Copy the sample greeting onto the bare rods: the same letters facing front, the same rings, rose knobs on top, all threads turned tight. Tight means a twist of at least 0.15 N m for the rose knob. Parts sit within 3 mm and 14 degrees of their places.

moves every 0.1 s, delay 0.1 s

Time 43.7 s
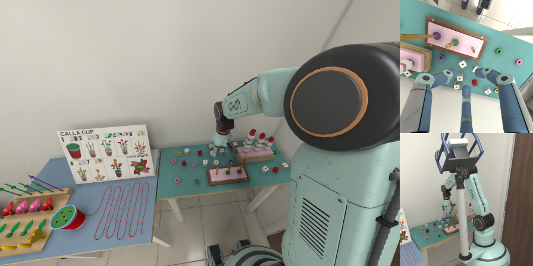C546 R520634348500600501401500513037t500473647i523513647m477513647e540518281

R446519510500519501500
R446520511500520501500
R447520511500520501500
R448522510501519501500
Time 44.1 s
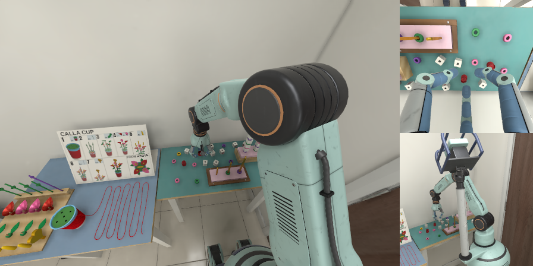C546 R497642352500600500409500541037t500473647i523513647m477513647e529526290

R447523510501519501500
R448525511501519501500
R450527511500519500500
R455529509500517500500
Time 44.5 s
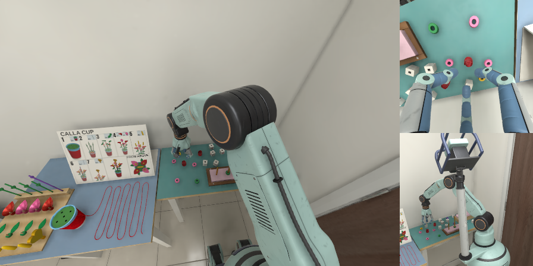C546 R474653357500600500424500565037t500473647i523513647m477513647e516538298

R460529508501514501500
R474524506501510501500
R486519503500506501500
R495510501
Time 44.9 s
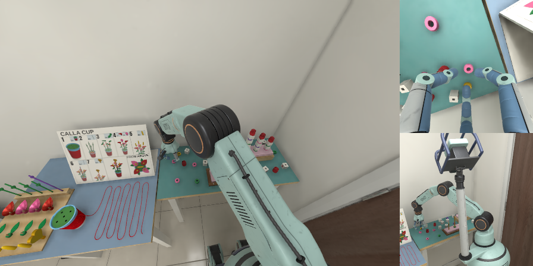C546 R459664360501600500438500578037t500473647i523513647m477513647e505553303

hold
hold
hold
hold
R501505502501500500500
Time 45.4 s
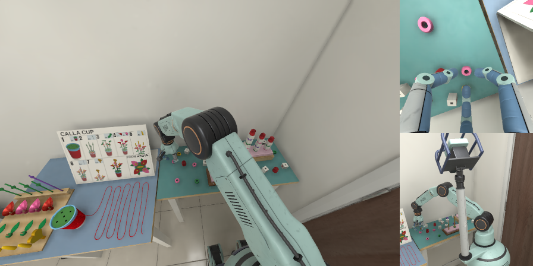C546 R458665360500600500439500579037t500473647i523513647m477513647e503555304

R502511503501500501500
R501515502
R501516501
R500515501
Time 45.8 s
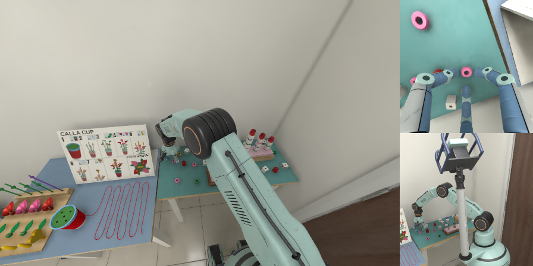C546 R459669361499600501439499579037t500473647i523513647m477513647e503557305

R500513501
R500508500
hold
hold
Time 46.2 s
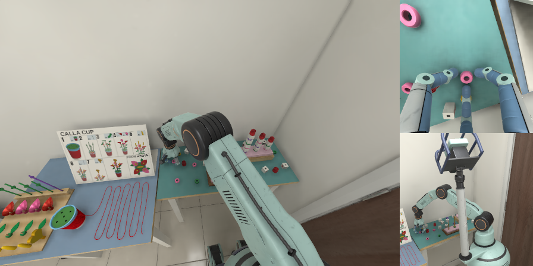C546 R459675361499600501439499579037t500473647i523513647m477513647e502560306

Rt500506500i495497500m506496500
Rt500512500i489494500m511493500
Rt500512500i489494500m511493500
Rt500502499i497498498m504498498
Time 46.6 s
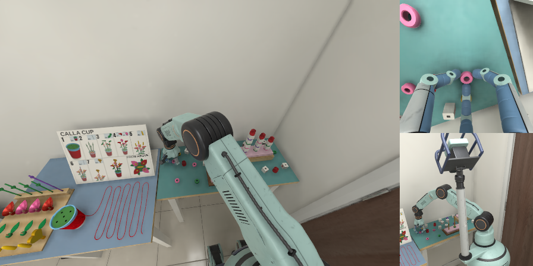C546 R459675361499600501439499579023t500481647i517510647m483510648e502560306

Rt500503497i494496495m507496495
hold
Ri494497497m506497497
hold
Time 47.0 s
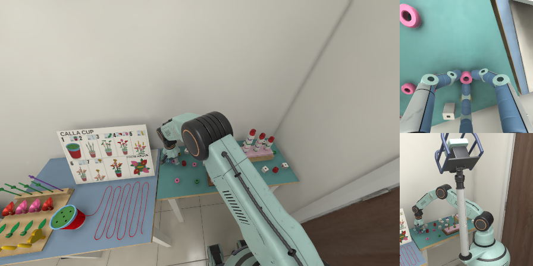C546 R459675361499600501439499579022t500481646i516509646m484508646e502560306

Ri495498499
hold
hold
R500493500
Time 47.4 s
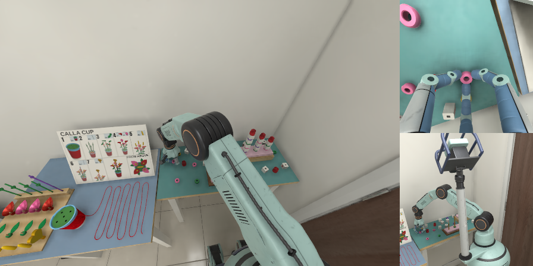C546 R459675361499600501439499579022t500481646i517510647m484509646e502560306

R503486499i495497497
R512479495
R523475491
R535473487
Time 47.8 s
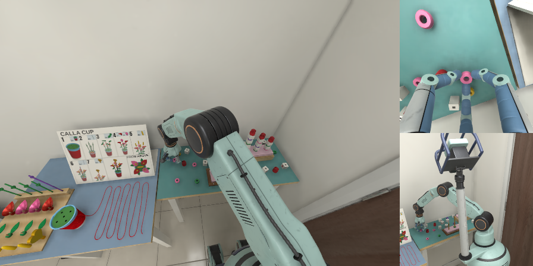C546 R463668359499600501438498579022t500481646i517509646m484509646e505555305

R545473484
R549475482
R551477481
R552478480
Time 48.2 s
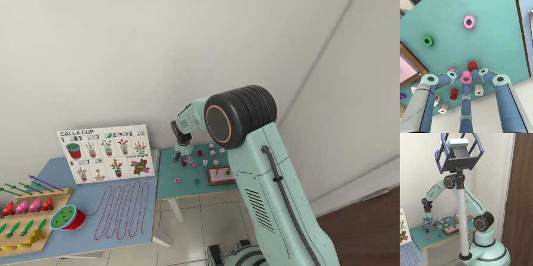C546 R482657352498600501439498579022t500481646i517509646m484509646e516539298

R552480480
R552482481499501499500
R553483481
R550486481
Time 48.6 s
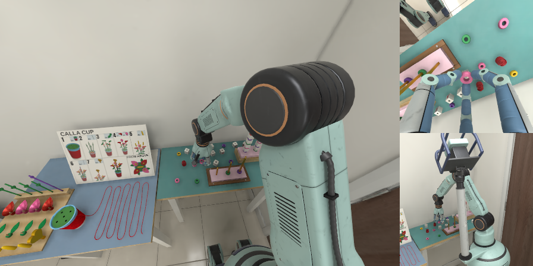C546 R504648344498600501439498579022t500481646i517509646m484509646e530525289

R545491483
R531498489
R519502494
R509502497
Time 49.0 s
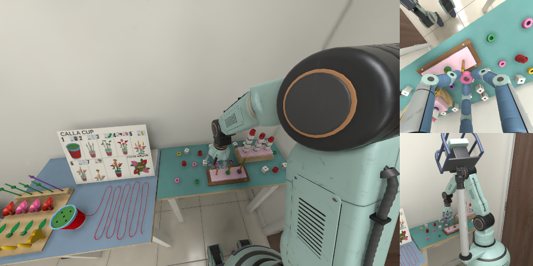C546 R520645338498600501439498579022t500481646i517509646m484509646e538519282

R503501499500500499500
hold
hold
hold
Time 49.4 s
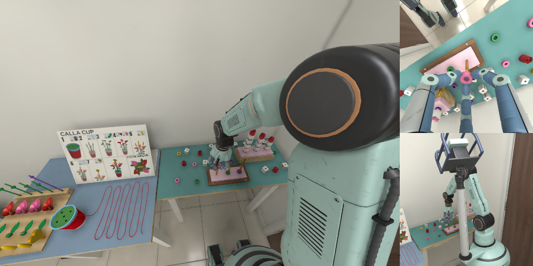C546 R523646337499600501439499579022t500481646i517509646m484509646e539518281

R500505501
R499510502
R499512501
R500513500
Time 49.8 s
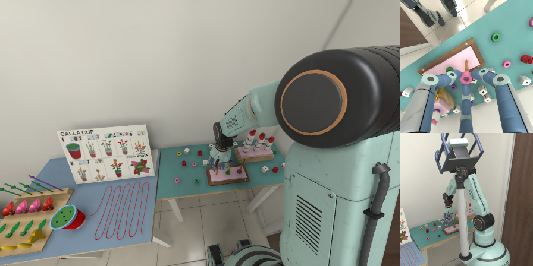C546 R522649337500600501439499579022t500481646i517509646m484509646e539519283

R500519500
R500526500
R500533500
R500535500
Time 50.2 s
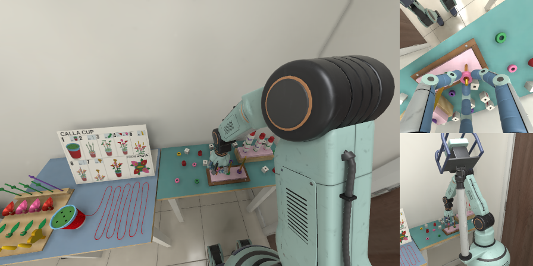C546 R522658337500600501439499579022t500481646i517509646m484509646e537523289

R501530500
R501520500i496497499m503498499
R500510500t500501500i499499500m501499500
Rt500499500i501501500m499500500
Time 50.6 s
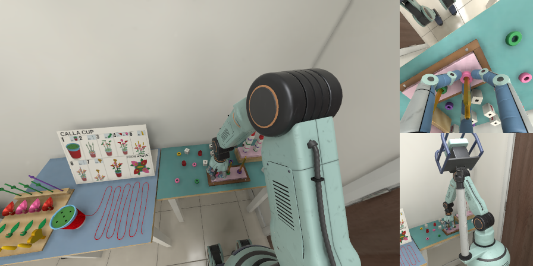C546 R523669337500600501439499579022t500481646i517509646m484509646e535530297

R500500500t500497500i502502500m497501500
Rt500496500i504502500m496502500
Ri503502500
Rm497502500
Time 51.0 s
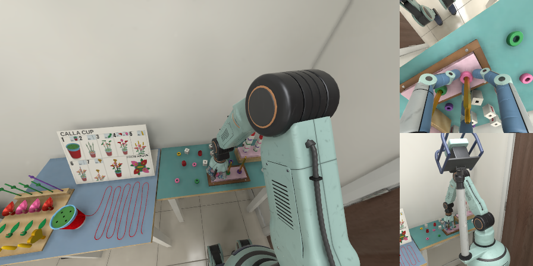C546 R522670337500600501439499579027t500478646i519511646m482510647e534531298

Rt500499500m498502500
Rt500499500
Rt500499500m499501500
Rt500499500i501501500
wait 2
R500491500
R500479500
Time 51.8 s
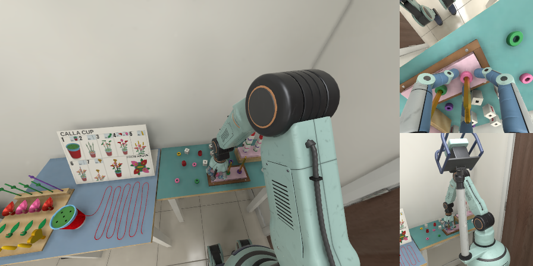C546 R522670337500600501439499579034t500475646i522513646m478512647e535531298

R500464500
R500454500
R499460499500501500500
R499472498499505500500t500498500i502501500m498501500
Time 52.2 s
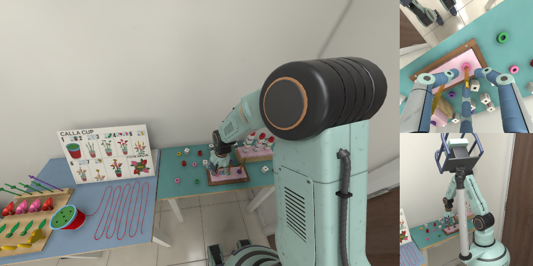C546 R522655337499600501439499579034t500475646i522513646m478512647e537523288

R496488499499517500500
R492500500500530500500t500496500i503502500m497502500
R489508504500541500500
R487512510500548500500
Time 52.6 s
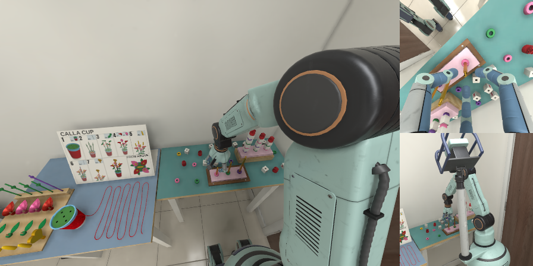C546 R521648336500600501461499592039t500473646i524514647m476513647e538520283

R485514515500550500500m499501500
R485515518500550500500
R485516521500550500500
R486517524500548500500
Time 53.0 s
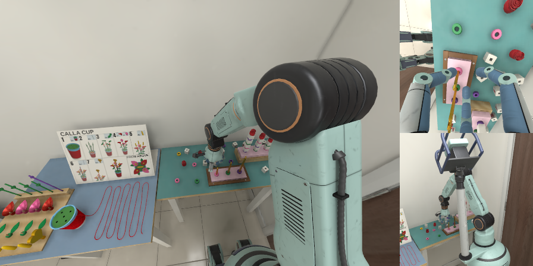C546 R514654342500600501533499594043t500471646i525515647m475515647e534525290

R486519526501545500500
R487519526501538500500
R490517521501527500500
R494513515501516501500
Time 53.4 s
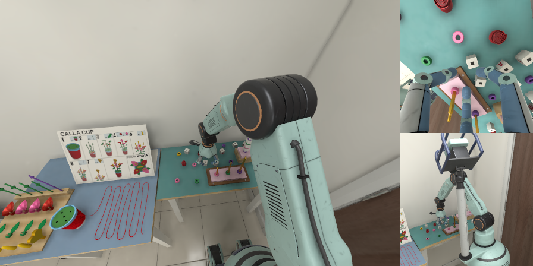C546 R508662354501600500584499554043t500471646i525515647m475515647e529535300

R498507507501507501500
hold
hold
R500500500500500500500
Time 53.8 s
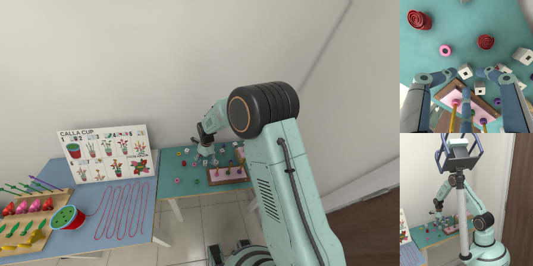C546 R507666358500600501591500541043t500471646i525515647m475515647e528539304

hold
hold
hold
R500506501
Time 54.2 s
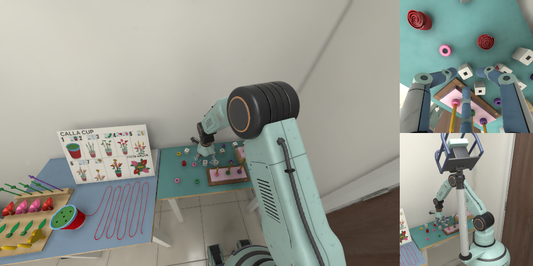C546 R507666358500600501591500541043t500471646i525515647m475515647e528539304

R500512501
R500516501500501500500
R500516501
R500511500500500500500
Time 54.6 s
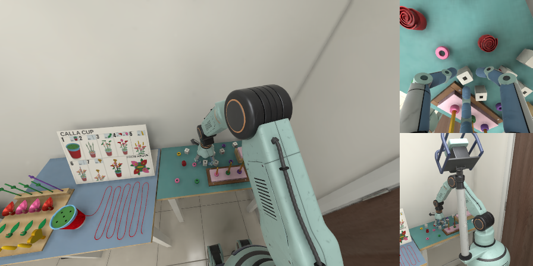C546 R507670358500600500591500540043t500471646i525515647m475515647e527541306

hold
hold
Rt500505500i495497500m505497500
Rt500511500i490494500m511494500
Rt500511500i490494500m511494500
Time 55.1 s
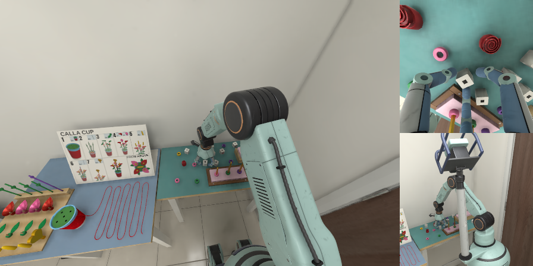C546 R507673358500600500591500540043t500471646i525515647m475515647e527543307

Rt500511500i489494500m511494500
Rt500501499i499499499m503497498
Rt500503497i498498497m506494495
Rm506493495
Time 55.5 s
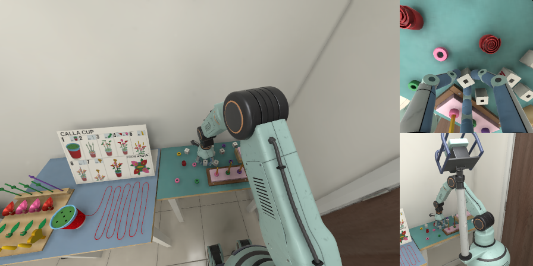C546 R507672358500600501591500540025t500479648i516509647m482513649e527543307

Ri499500499m503494497
Ri499501500
Rt500503499i500502500m502495498
hold
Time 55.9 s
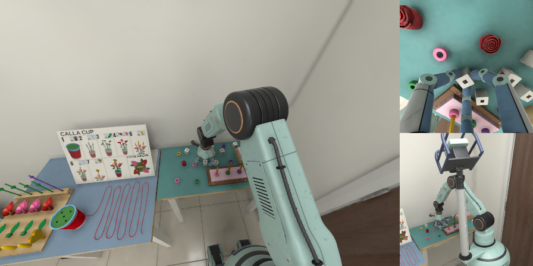C546 R507673358500600500591500540025t500478646i516509645m482511647e527543307

R500499500i499499499
R500492500
R503484499500502500500
R512475496500510500500
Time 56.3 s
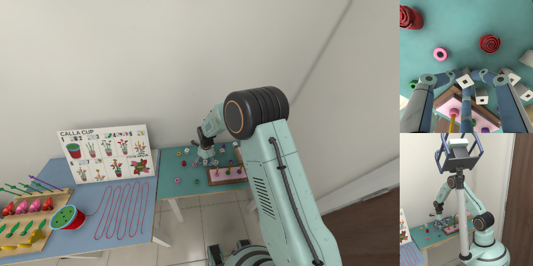C546 R507671358500600501591500540026t500478646i516509645m481511647e527542306

R521468493500517500500
R529462490500523500500
R534461488500527500500m504495498
R537461488499529500500t500505498i498499499
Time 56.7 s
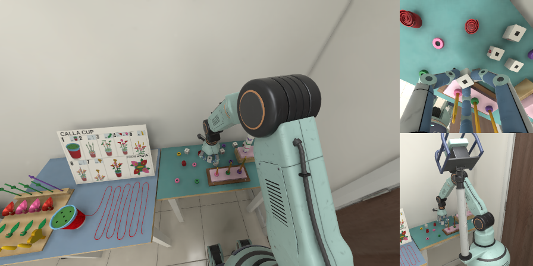C546 R515658355500600501598500519026t500478646i516509645m481511647e533532299

R537462488499529500500m504494497
R537463488500529500500
R538463487499530499500
R537464487499530499500
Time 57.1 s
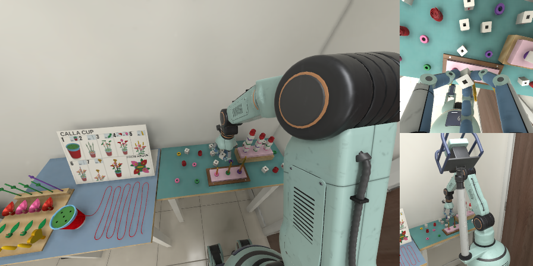C546 R529644350499600501598501480025t500478646i515509645m481511646e542521286

R537465488499530499500
R536466488499529500500
R533469488500526500500
R525477491500520499500
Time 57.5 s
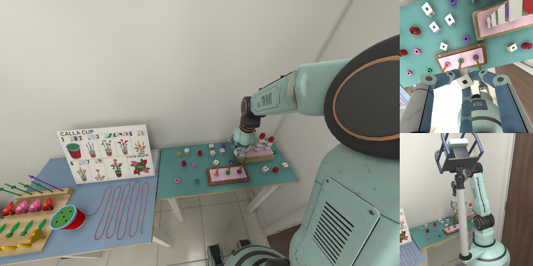C546 R547626344499600501576501435025t500478646i515509645m481511646e548514273

R516486495499513499500
R508493499499506499500
R502498500
hold
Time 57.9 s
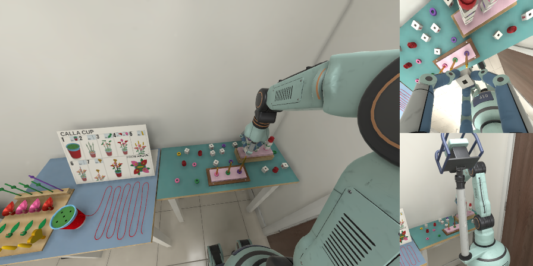C546 R555619341499600501561501420025t500478646i515509645m481511646e550511267

R500500500500500500500i500498500m504495498
R500500500
hold
hold
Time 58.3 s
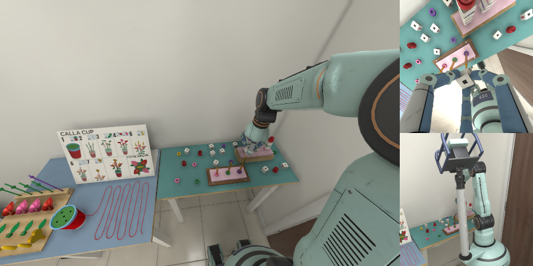C546 R555619341500600501560501420025t500478646i515509645m481511646e550511267

R501509499501500502500
R502517498502501503500
R501520499i498500499
R500520499
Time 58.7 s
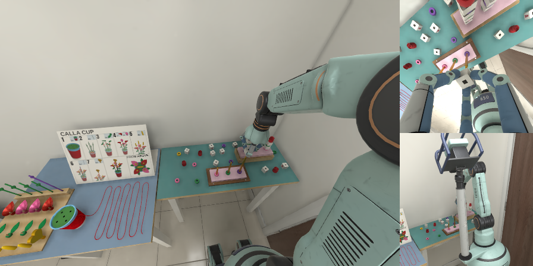C546 R555623341498600502560503420025t500478646i516508645m481511646e550512268

R500517500
R500517500
R500525500
R500533500
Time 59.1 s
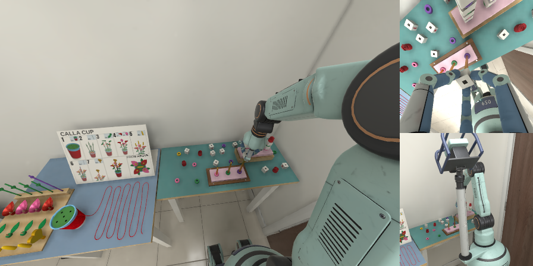C546 R555630341497600502559503420025t500478646i515508644m481511646e550513273

R500540500
R500542500
R500535500
R500525500t500504499m503496499
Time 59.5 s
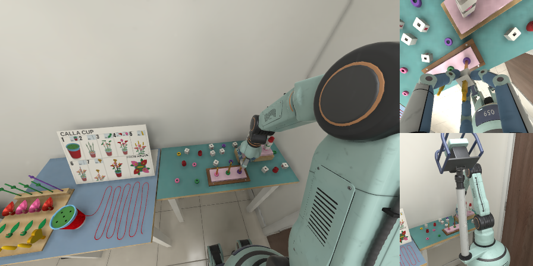C546 R555645341497600502559503420025t500478646i515508644m481511646e551519284

R500513500t500501500i499500500m501498500
Rt500499500i501501500m499500500
Rt500497500i503502500m498501500
Rt500495499i505503500m496502499
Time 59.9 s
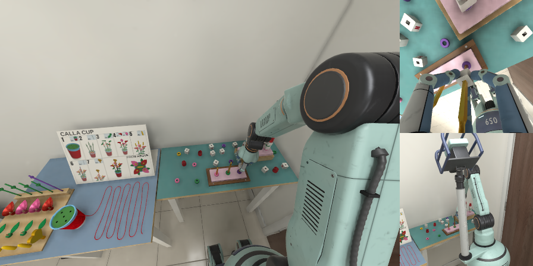C546 R555654341497600502559503420026t500477647i515509645m480511647e551522288

R500500500i504502500
Rt500497500i504502501m497502500
Ri504502501
Ri504502502
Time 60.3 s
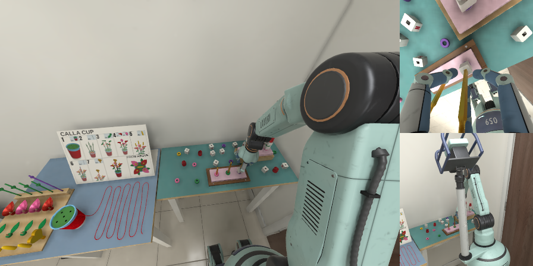C546 R555654341497600502559503420036t500472646i520511645m477513646e551522288

hold
Ri502501501
hold
Ri501501500
R500498500
R500491500
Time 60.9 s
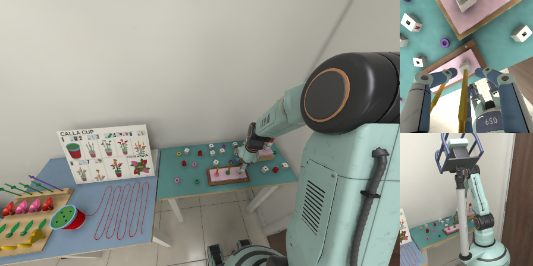C546 R555654341497600502559503420040t500472646i524514647m476514647e551522288

R500480500
R500464500
R500452500
R500451499
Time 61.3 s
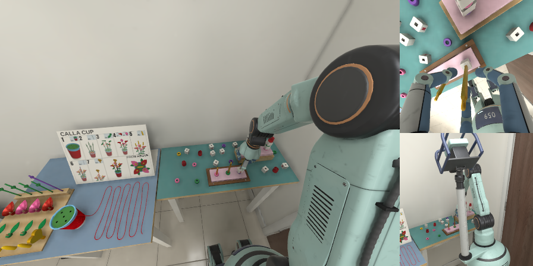C546 R555645341497600503559504420040t500472646i524514647m476514647e551518282

R497459500i499499500m501499500
R488473503499499500500t500503499i495497498m505497498
R478488506499498500500t500499500i500499500m501500500
R464506509500497500500t500503500i496498499m504498499
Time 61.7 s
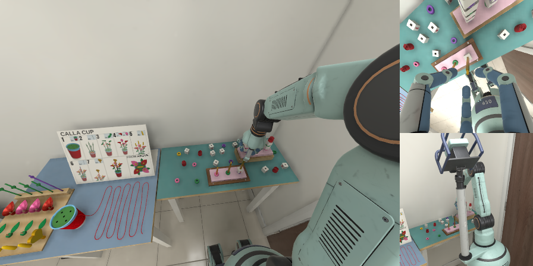C546 R553628341497600503560504420038t500472646i523513646m477513646e550513271

R452519510500496500500t500499501i502501501m499501501
R446527512500496500500t500503499i497498499m503498499
R446532512500496500500t500500501i502501501m498501501
R446535512500496500500
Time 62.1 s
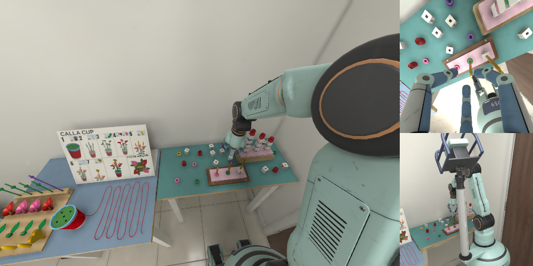C546 R535634345498600502564503423035t500474646i522512646m479512646e545516278

R448535511500496500500t500499501
R448537511500496500500
R450538511500496500500
R452537510500496500500
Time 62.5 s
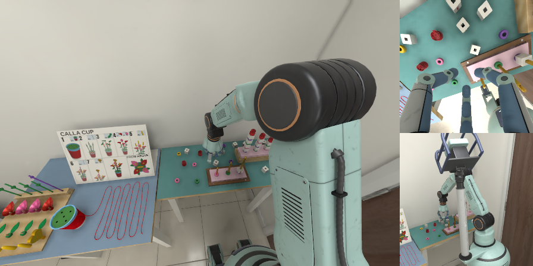C546 R512649350499600501569501427037t500473647i523513647m478513647e533526292

R456534509500497500500
R467526507500498501500
R480517505
R491508503501499501500
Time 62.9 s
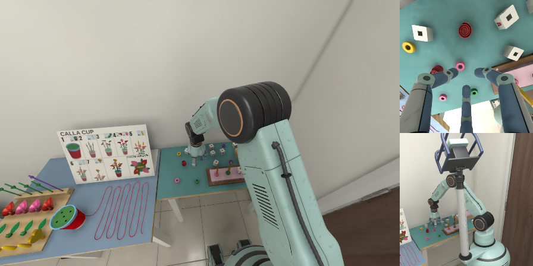C546 R493663354500600500572500431037t500473647i523513647m478513647e522538301

hold
hold
hold
hold
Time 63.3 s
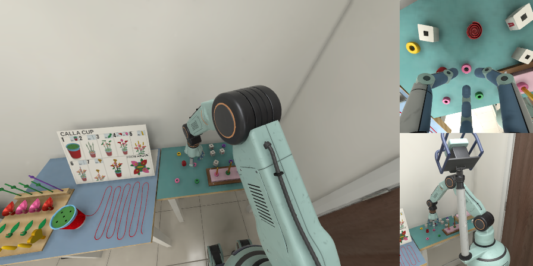C546 R491665355499600501573501431037t500473647i523513647m478513647e520540302

R500510500
R500519501
R500524501
R500522501
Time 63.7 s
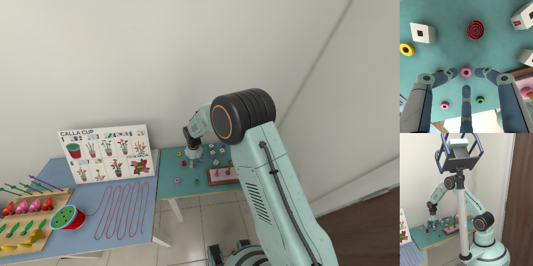C546 R491670355499600501573501431037t500473647i523513647m478513647e519543304

R500513500
hold
hold
Rt500507500i495497500m506497500
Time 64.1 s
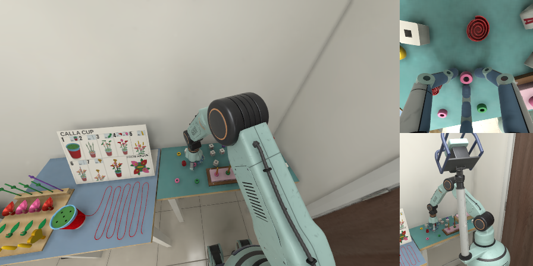C546 R491675355499600501573501431037t500473647i523513647m478513647e518546306

Rt500513500i489494500m511494500
Rt500513500i489494500m511494500
Rt500504498i496498498m504497498
Rt500504496i493496495m507496495
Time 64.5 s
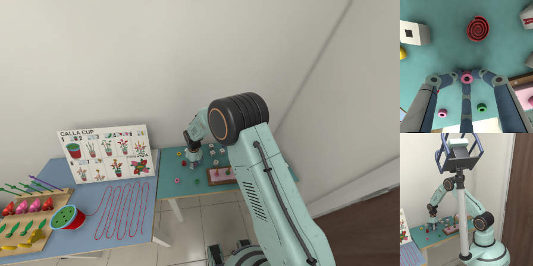C546 R491675355499600501573501431022t500482648i517510648m484510648e518546306

hold
Rt500505498i494496497
Ri495497498m506497498
hold
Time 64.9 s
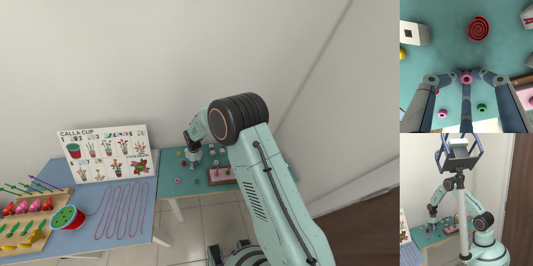C546 R491675355499600501573501431021t500482646i517509646m484509646e518546306

hold
hold
R501492500
R503481500
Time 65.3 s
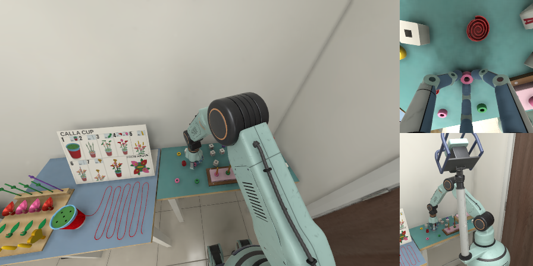C546 R491675355499600501573501431022t500482646i517510646m484510647e518546306

R512469497
R524461494
R535458493500500499500
R542458491
